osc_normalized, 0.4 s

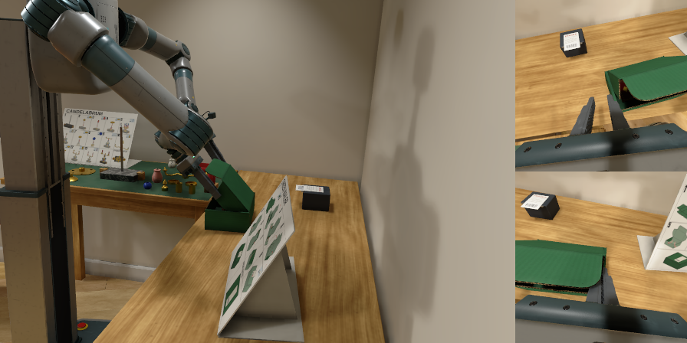R 453 99 130, 67 -5 -74, -9 -100 -2, 2. L 455 365 161, 59 -12 -80, -20 -98 0, 30. Base. Camera 570 -1349 610, 1 97 -26, 100 0 6

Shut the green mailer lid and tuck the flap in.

[0.000, 0.000, 0.000, 0.000, 0.000, 0.000, 1.00, 0.040, 0.007, 0.069, 0.082, 0.263, -0.492, 0.53, 0.000, 0.000, 0.000]
